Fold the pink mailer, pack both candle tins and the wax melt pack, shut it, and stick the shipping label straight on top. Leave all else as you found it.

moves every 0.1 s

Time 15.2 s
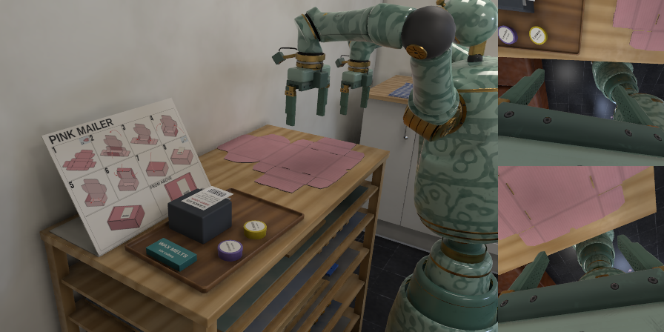C523 R589599609500600500569500572110e648541652 L537579521500600500570500571110e584520464

hold
B501505506
B503516521
B506529538
L496502496 B507537548
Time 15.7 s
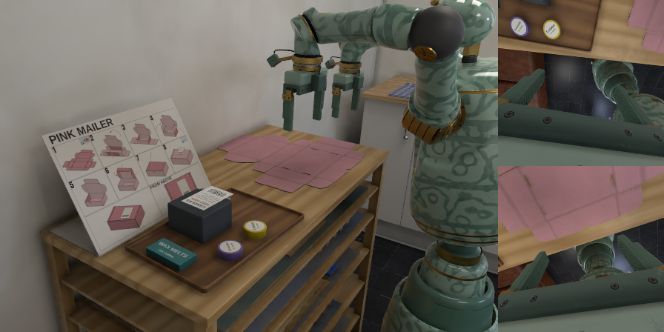C523 R577599597500600499563501577110e635541646 L533579505499600500564501577110e583519455

R497500497 B507538549
B506532541
B504520525
hold
L503498503
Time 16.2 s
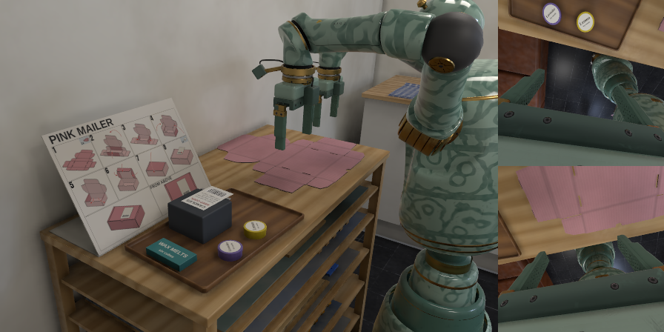C523 R561599580501600500555500584110e611541633 L527579484500600500556500583110e583520437

hold
hold
hold
hold
hold
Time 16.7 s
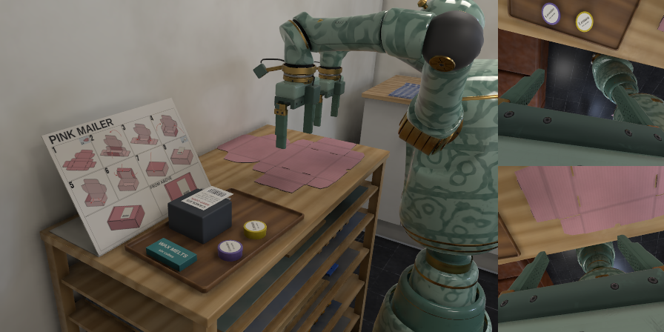C523 R562599580500600500555500583110e612541633 L528579484500600500556500583110e584520437

hold
R500500499
R501500496498501500500
R502501493495503499500e501501502
R502501490493505498500e501501502
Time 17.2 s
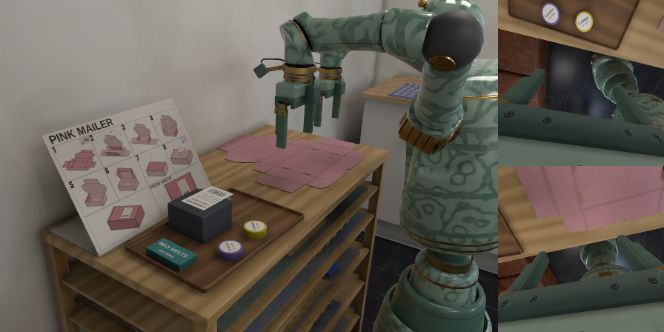C523 R562599578501600495558504582110e612541634 L528579484500600500556500583110e584520437

R502500486491507498500e500503502
R503500481488510497500e501504504
R503499478485512496500e502505506
R503497475483514495500e500507505
R503493471481516493500e500506504
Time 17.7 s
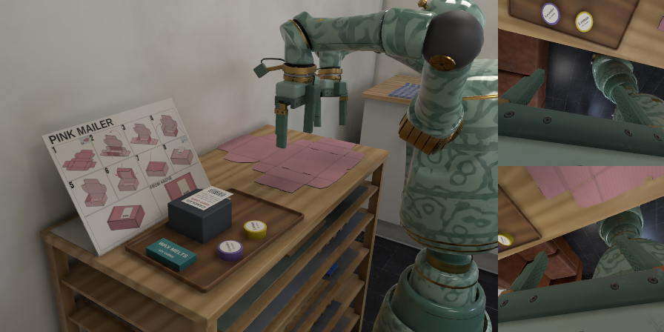C523 R564598566505595468575518564110e612544635 L528579484500600500556500583110e584519437

R501489468478519491500e501509507
R498485468476522488500e501510507
R496480467474525485500e502509507
R493475468473527482500e501511509
R488469472471529479500e502512509
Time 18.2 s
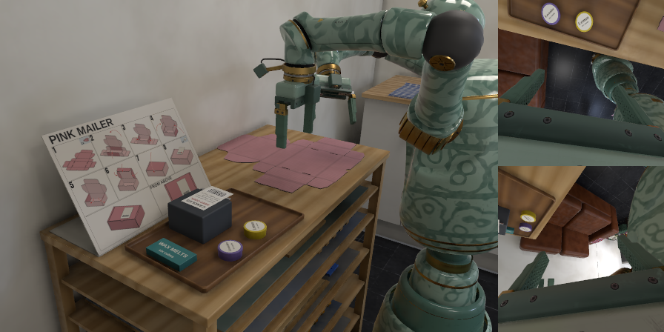C523 R561588549503568426598511514110e612548638 L528579484500600500556500583110e583519437

R481464477469532475500e502513509
R475461484468533471500e503512509
R469461493467533467500e504511509
R462463503466534464500e503515509
R456468513464534461500e503516509
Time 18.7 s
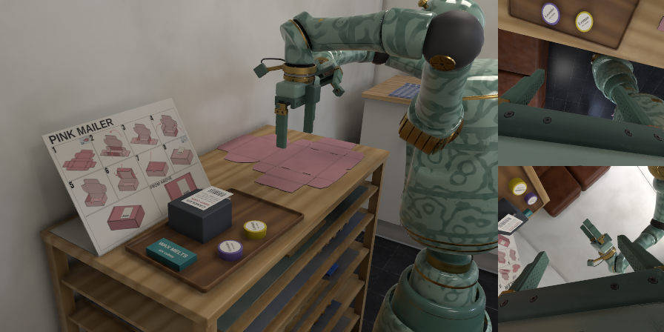C523 R544567544473520406575443467110e614554643 L528579484500600500556500583110e584519437

R452476525463534458500e504515509
R451487535462533455500e505514509
R452498543461533454500
R455512552462534454500
R460523563462535455500
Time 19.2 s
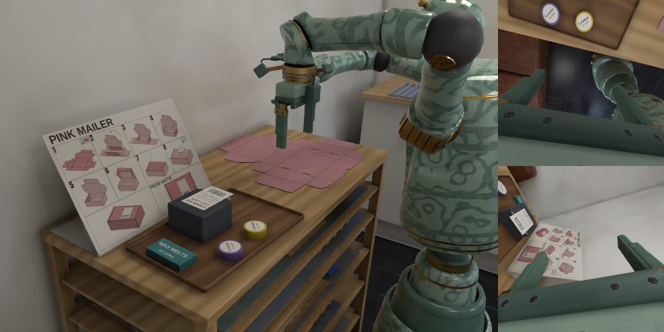C523 R518566567426504433487401509110e616561647 L528579484500600500556500583110e583519437

R468531576463537456500
R479536586466539460500
R493538590470540464500
R507540588473540466500
R520540582476538468500e519502514
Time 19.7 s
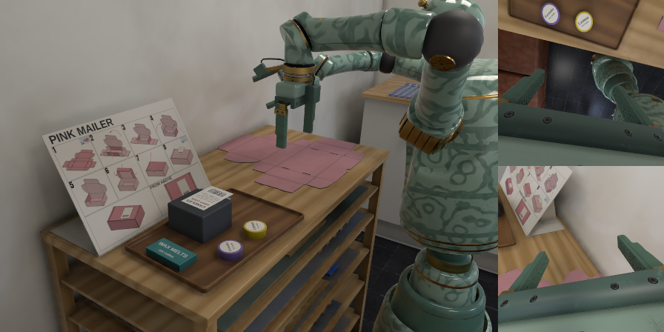C523 R511585610409537480462446576110e625564655 L528579484500600500556500583110e583519437

R532539573478537470500e521503514
R540538564479535472500e520500512
R546534554481532474500e521497511
R550530544484530476500e520499510
R551525536486527477500e517500508
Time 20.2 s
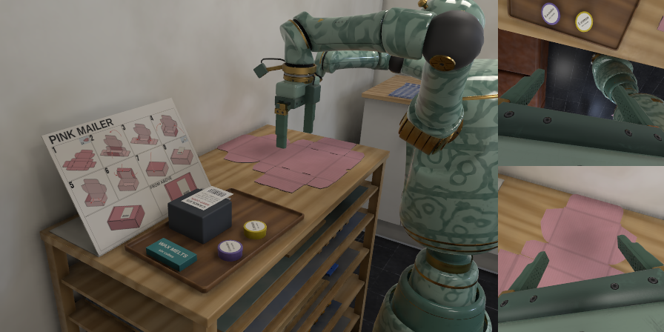C523 R536607644440580510510494599110e637565662 L528579484500600500556500583110e584519437

R549520529488524479500e516500507
R547516524490521481500e514500506
R544512519492518482500e513500505
R540508515493516485500e511500504
R535505511494513487500e512501504
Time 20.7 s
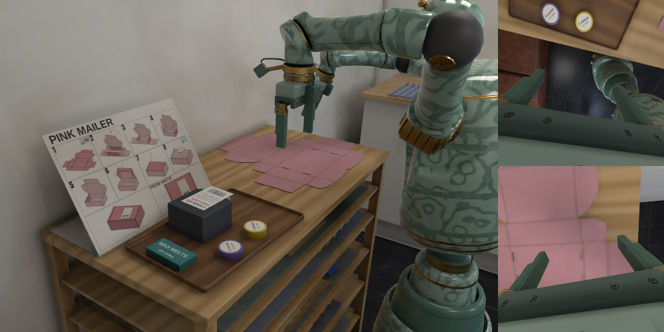C523 R560614655473596510544503590110e645566666 L528579484500600500556500583110e584519437

R530503509495511489500e509500503
R525502507497509491500e507499502
R519501505498506492500e504499501
R514501503498504495500e503500501
R508500502499503497500
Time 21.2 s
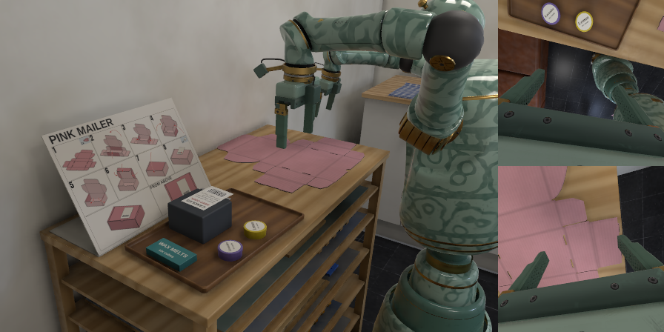C523 R571615658488599508555500583110e649566667 L528579484500600500556500583110e584519437

hold
hold
hold
hold
L500501500501501500500
L500503501503503499500
